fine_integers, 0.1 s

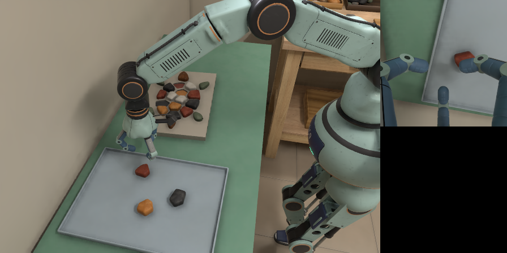R 630 148 62, 0 -1 -100, 36 93 -1, 48, tips 0 -32 133, 28 16 133, -28 16 133. Base. Camera 418 768 765, 9 -72 -69, -99 -10 -1
63011,14795,6199,5784,30848,-190,4820,0,-3184,13311,2792,1621,13279,-2811,1568,13308,0,0,0

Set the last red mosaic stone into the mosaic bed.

63154,18235,4899,5939,30826,-107,4840,0,-3178,13271,2797,1633,13271,-2789,1564,13307,0,1,0
